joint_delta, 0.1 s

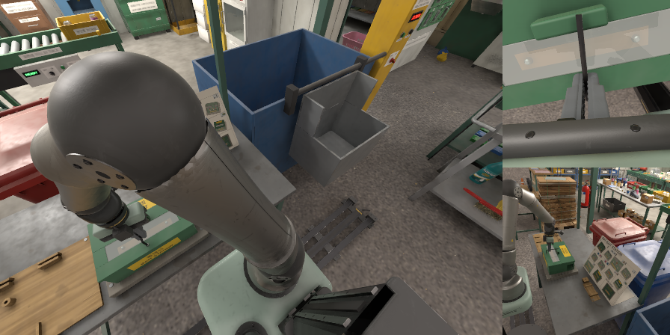R joints -52 17 -10 123 8 44 43, 325 276 150, -7 -1 -100, -12 -99 1, 4. Torso joints 528. Base. Camera -7 107 722, 48 -34 -80, -58 -82 0

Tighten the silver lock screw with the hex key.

R464488446523537487719496 B500500500
